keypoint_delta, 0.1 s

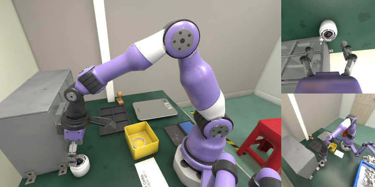R -197 344 259, -22 97 -4, 17 0 -98, 63. Camera 434, 0 48 88, 100 0 0

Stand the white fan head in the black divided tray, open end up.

R500504500499500499499500499
